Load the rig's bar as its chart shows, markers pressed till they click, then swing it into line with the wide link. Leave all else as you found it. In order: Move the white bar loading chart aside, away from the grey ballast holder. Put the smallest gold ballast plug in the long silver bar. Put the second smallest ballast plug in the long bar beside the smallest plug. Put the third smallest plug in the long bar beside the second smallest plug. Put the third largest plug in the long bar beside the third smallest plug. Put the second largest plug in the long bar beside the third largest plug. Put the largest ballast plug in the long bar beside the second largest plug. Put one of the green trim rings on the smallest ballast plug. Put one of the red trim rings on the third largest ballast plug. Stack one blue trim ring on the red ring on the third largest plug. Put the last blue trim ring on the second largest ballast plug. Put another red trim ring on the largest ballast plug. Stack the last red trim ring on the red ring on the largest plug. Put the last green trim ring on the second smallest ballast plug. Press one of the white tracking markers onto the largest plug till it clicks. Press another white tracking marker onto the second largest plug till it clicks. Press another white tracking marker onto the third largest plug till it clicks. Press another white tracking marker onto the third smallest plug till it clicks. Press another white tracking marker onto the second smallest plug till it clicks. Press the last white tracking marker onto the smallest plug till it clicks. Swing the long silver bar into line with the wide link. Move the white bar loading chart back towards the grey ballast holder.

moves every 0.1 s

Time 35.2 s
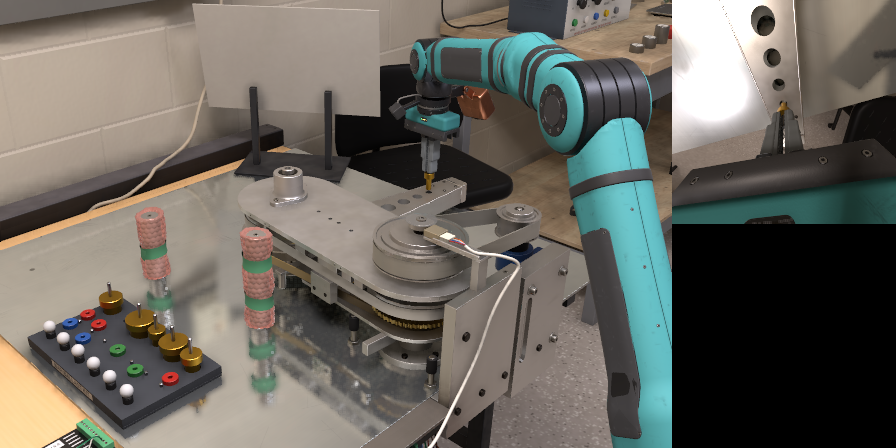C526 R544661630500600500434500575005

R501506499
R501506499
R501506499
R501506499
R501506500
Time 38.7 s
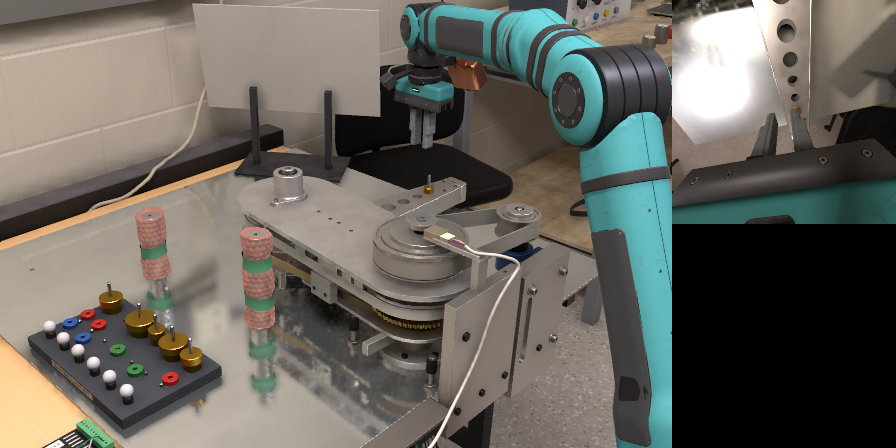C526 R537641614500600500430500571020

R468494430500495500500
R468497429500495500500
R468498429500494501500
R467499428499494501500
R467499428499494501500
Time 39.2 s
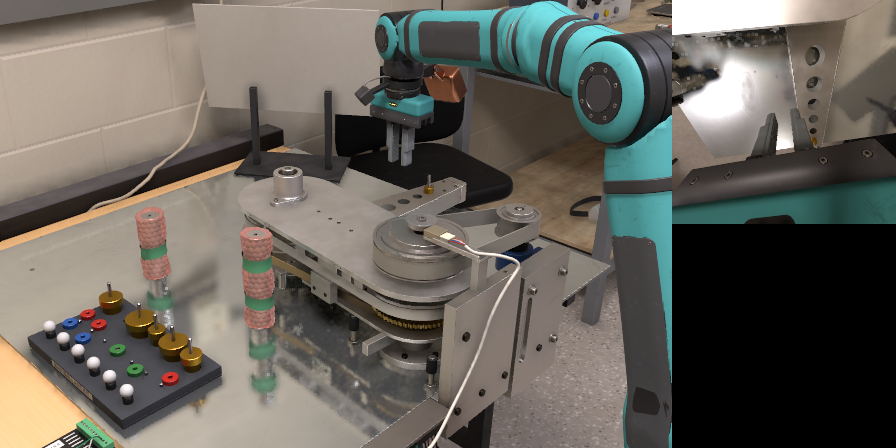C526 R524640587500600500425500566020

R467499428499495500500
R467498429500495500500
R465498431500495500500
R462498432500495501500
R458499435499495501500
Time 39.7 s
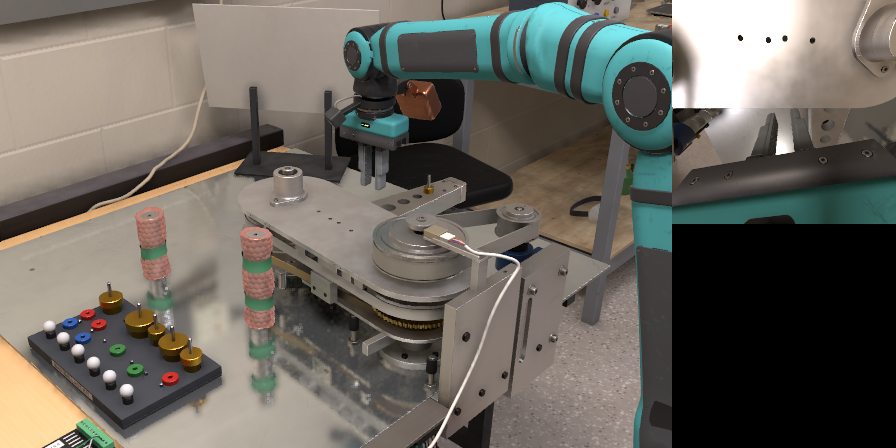C526 R511640560500600500420500560020

R453499438499495501500
R448499443499495500500
R443498448500495500500
R439498453500494500500
R435498457500494501500
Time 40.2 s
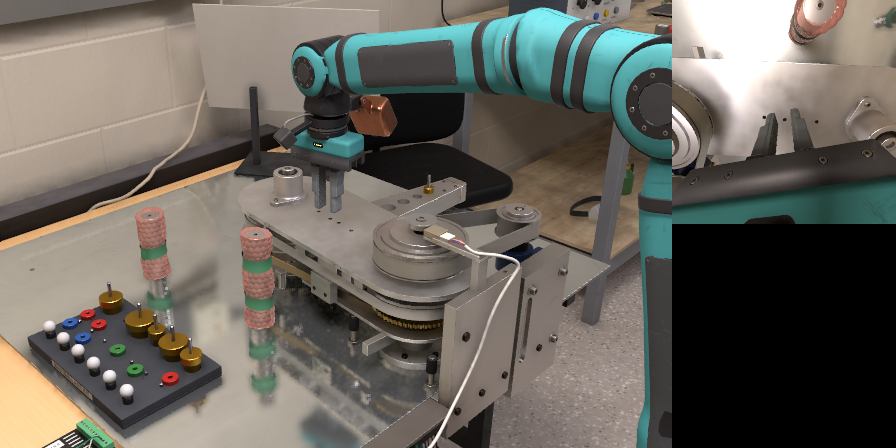C526 R491640537501600500416500555020

R432498461499495501500
R431498463499495501500
R430499464499495501500
R430499464499495501500
R430499464500495501500
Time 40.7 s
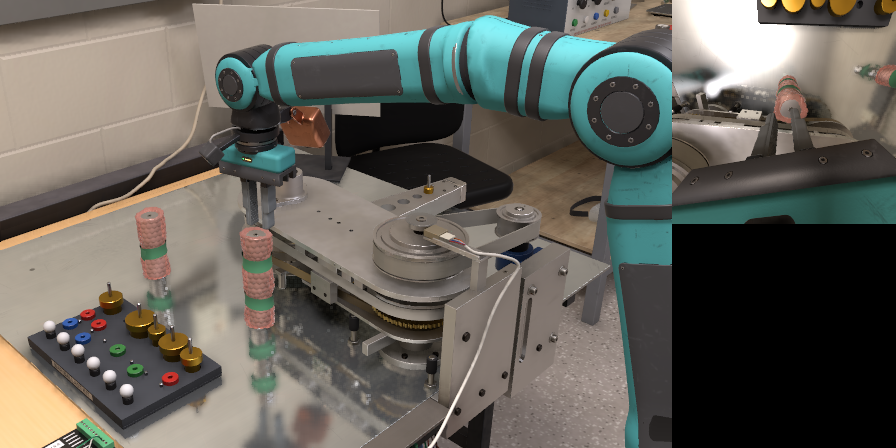C526 R464640523500600500413500549020

R430499465500495501500
R430500465500494501500
R432504466499494501500
R438519468499494500500
R447535473499495500500
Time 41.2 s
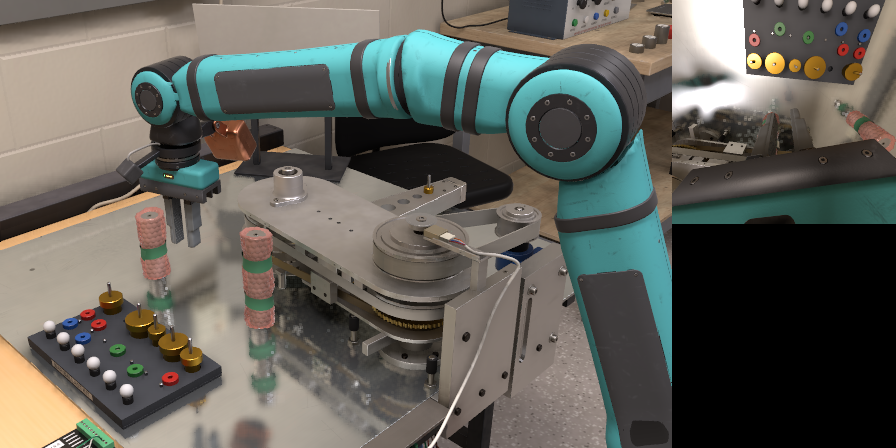C526 R440641510500600500410500543020

R461551480500495501500
R475559487500496501500
R487553492500496501500
R495543495
R498526498
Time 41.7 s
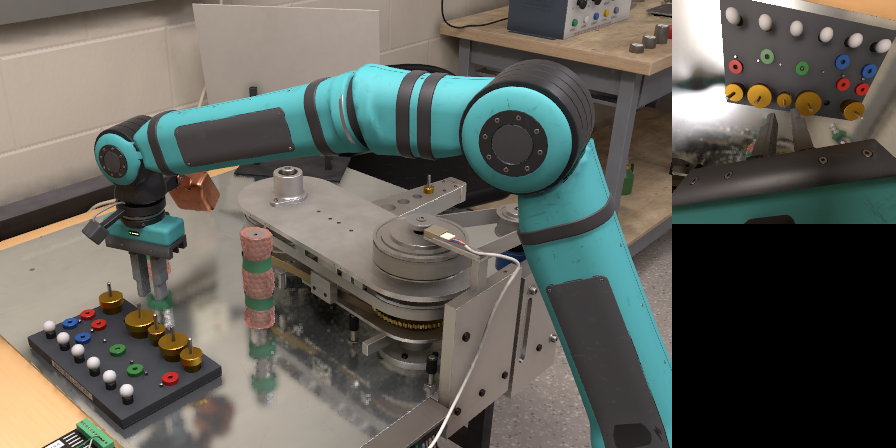C526 R427661504501600500407501537020

R500515499
hold
hold
hold
hold
hold
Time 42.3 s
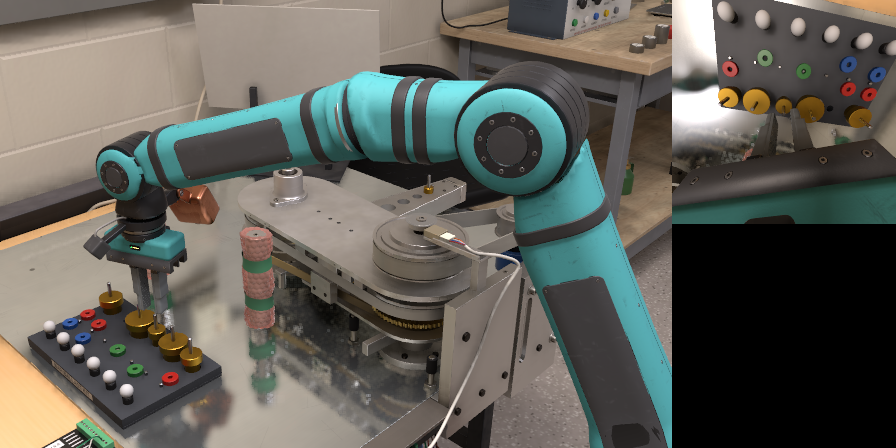C526 R427666503500600500407500536020

R501502500
R501506500
R501513500
R502519499
R502519499
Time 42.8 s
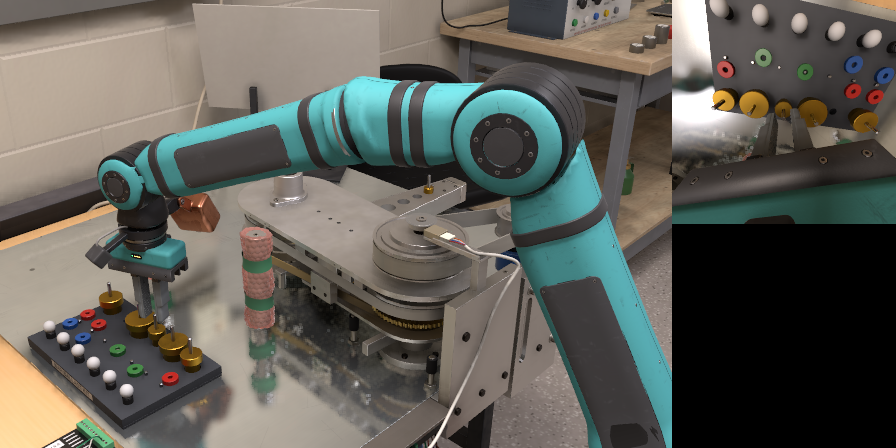C526 R427670504500600500407500536020

R501516499
R501509500
R501505500
hold
hold
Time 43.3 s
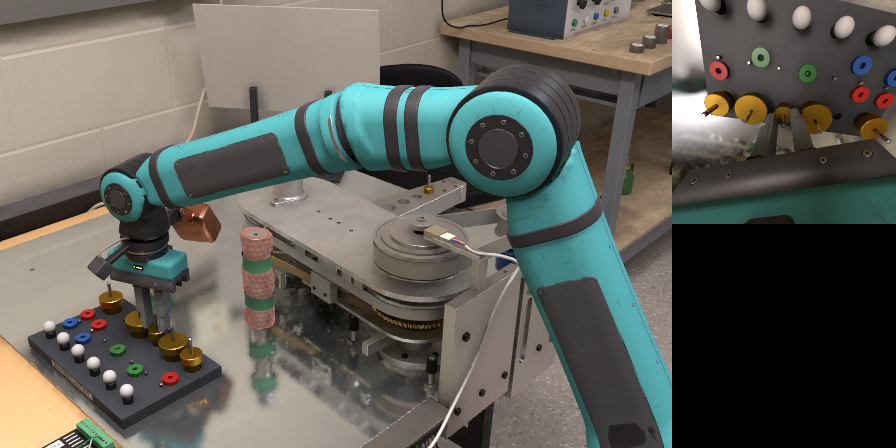C526 R427674504500600500407500536020

R501499499500500500480
hold
R501498499
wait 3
R501496499
R501491499
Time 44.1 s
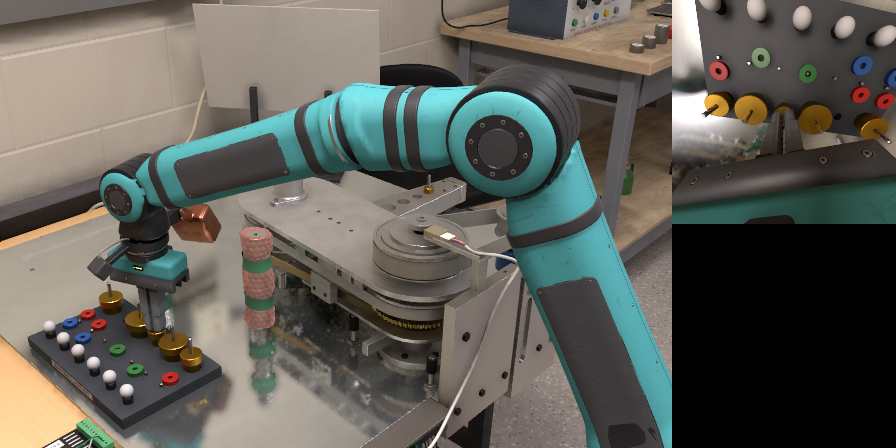C526 R427674504500600500407500536005

R501476500
R502459500500501500500
R504441501500503500500
R506430502500504500500
R510424504500504500500
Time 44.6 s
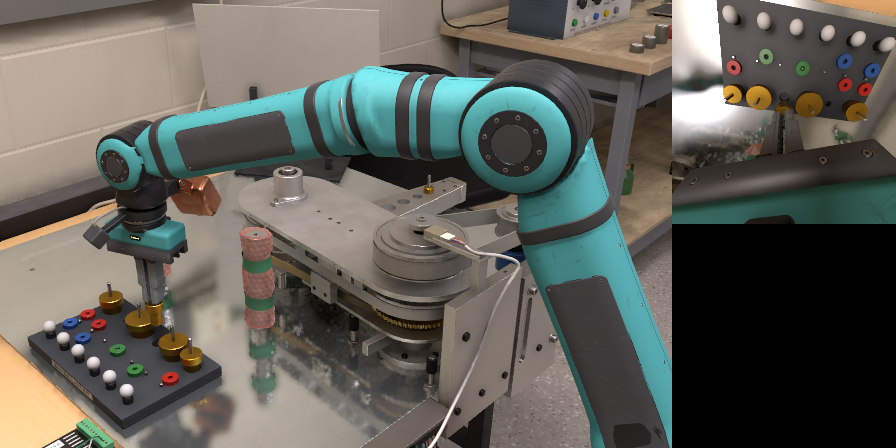C526 R428659504500600500408500538005

R514423506500504500500
R523425510500505500500
R532431514500505500500
R545446521500505500500
R557461527500505500500
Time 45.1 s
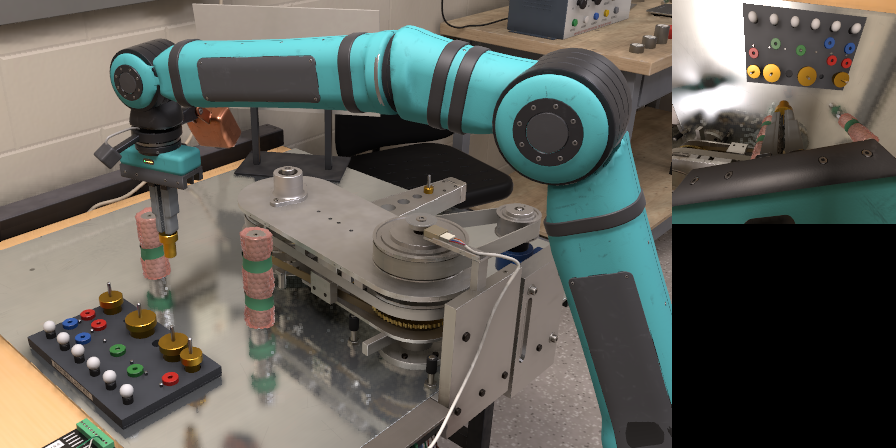C526 R435634508500600500410500544005

R565478531500505500500
R569488533500505500500
R571494533501505500500
R572497534501505500500
R572498534501505500500
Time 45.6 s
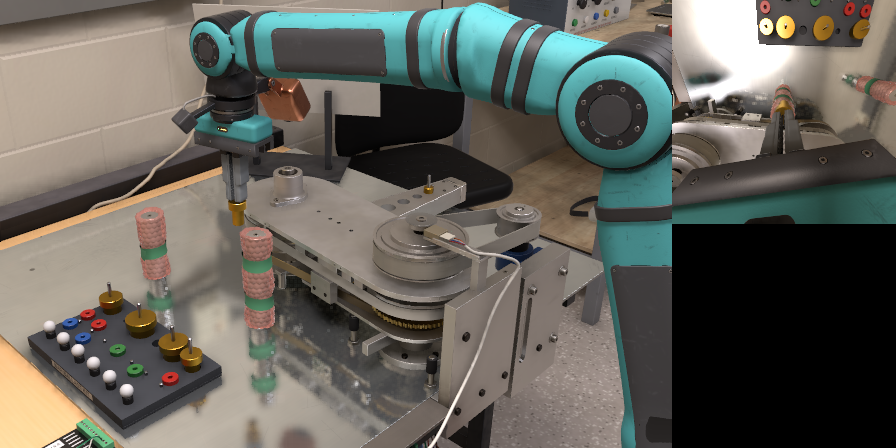C526 R462627522499600499413500550005

R572498534500505499500
R571499535500505499500
R571499537500505499500
R568499541501505499500
R566498546501504500500
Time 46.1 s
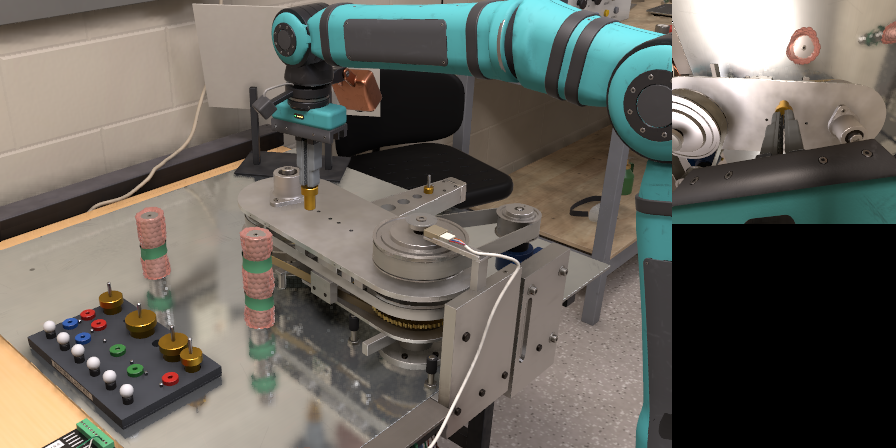C526 R488627536500600499417500556005

R561498551501505500500
R556499556500505500500
R550499561500505499500
R545499565501505499500
R540499569501505499500
